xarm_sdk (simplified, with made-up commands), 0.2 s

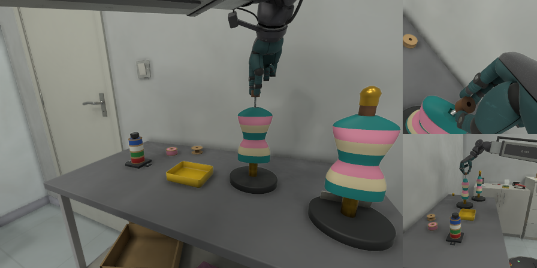R 629 -176 1077, -1 3 -100, 95 31 0, 16, tips 15 32 122, 23 62 123, 6 63 122, -8 29 64, -17 31 57. Base. Camera 97 -268 1094, 87 43 -25, 43 -90 -4
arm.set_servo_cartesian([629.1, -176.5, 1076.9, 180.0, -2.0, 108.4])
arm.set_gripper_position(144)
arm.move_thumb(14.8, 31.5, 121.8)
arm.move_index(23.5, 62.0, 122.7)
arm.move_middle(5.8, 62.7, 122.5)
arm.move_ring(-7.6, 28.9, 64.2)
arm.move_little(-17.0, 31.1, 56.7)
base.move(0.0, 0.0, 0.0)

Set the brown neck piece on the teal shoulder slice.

arm.set_servo_cartesian([628.5, -176.2, 1065.7, 180.0, -2.0, 108.3])
arm.set_gripper_position(10)
arm.move_thumb(15.9, 44.4, 117.8)
arm.move_index(22.5, 56.1, 121.8)
arm.move_middle(5.6, 56.9, 120.4)
arm.move_ring(-7.8, 29.2, 63.1)
arm.move_little(-16.6, 31.1, 57.4)
base.move(0.0, -0.1, 0.0)
